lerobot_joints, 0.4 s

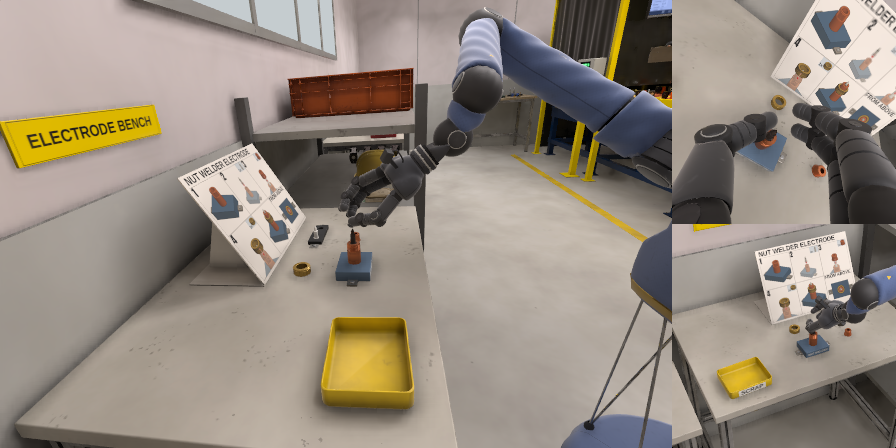R joints 131 31 -118 122 -65 -28 -120, 837 -115 148, 81 -1 -59, 27 -89 38, 18, tips 0 -20 175, 15 20 177, -15 21 177. Torso joints 455. Base. Camera 813 608 425, 8 -92 -38, -100 -6 -8
{"j1.pos": 131.2, "j2.pos": 31.2, "j3.pos": -118.4, "j4.pos": 122.4, "j5.pos": -65.5, "j6.pos": -27.5, "j7.pos": -119.6, "grip.pos": 12, "thumb_x.pos": 0.0, "thumb_y.pos": -20.0, "thumb_z.pos": 174.7, "index_x.pos": 15.2, "index_y.pos": 20.2, "index_z.pos": 176.8, "middle_x.pos": -15.2, "middle_y.pos": 20.6, "middle_z.pos": 176.8, "t1.pos": 455.1, "forward.pos": 0.0, "left.pos": 0.0, "turn_left.pos": 0.0}

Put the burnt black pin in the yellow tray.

{"j1.pos": 130.1, "j2.pos": 30.8, "j3.pos": -118.8, "j4.pos": 122.5, "j5.pos": -65.4, "j6.pos": -28.4, "j7.pos": -119.3, "grip.pos": 13, "thumb_x.pos": 0.0, "thumb_y.pos": -20.4, "thumb_z.pos": 175.3, "index_x.pos": 15.2, "index_y.pos": 20.1, "index_z.pos": 177.0, "middle_x.pos": -15.2, "middle_y.pos": 19.9, "middle_z.pos": 177.0, "t1.pos": 455.1, "forward.pos": 0.0, "left.pos": 0.0, "turn_left.pos": 0.0}
